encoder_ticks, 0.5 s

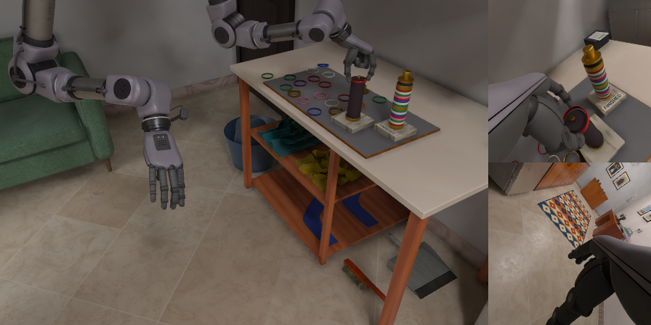R joints -28 12 126 158 72 -147, 299 -289 766, -8 -23 -97, 89 -46 3, 96, tips 15 -12 123, 26 105 124, 5 106 125, -16 106 122, -40 102 103. L joints 8 5 97 -18 -76 52, 518 357 836, 9 -10 -99, -66 -75 1, 29, tips 15 -16 124, 23 -76 125, 5 -44 67, -12 -41 59, -27 -39 54. Torso joints 468. Base. Camera 855 -779 1363, -45 66 -59, 84 54 -4
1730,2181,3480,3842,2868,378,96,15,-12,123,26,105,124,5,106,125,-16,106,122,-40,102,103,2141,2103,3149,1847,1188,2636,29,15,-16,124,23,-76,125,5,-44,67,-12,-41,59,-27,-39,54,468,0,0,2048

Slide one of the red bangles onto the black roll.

1730,2182,3481,3842,2868,378,96,15,-12,123,26,105,124,5,106,125,-16,106,122,-40,102,103,2029,2201,3181,2054,1412,2788,13,16,-23,124,22,-69,124,5,-45,66,-12,-42,58,-27,-40,53,468,0,0,2048
